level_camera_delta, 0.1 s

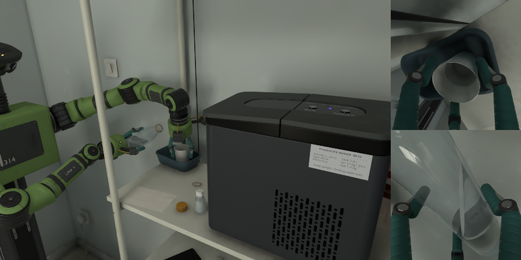R -247 448 1119, 60 6 80, 39 85 -36, 81. L -64 469 1018, 1 95 31, 80 17 -57, 64. Camera 530, -1 35 94, 100 4 0

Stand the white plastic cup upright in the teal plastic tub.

R491514473484510489496 L500501500500500500515
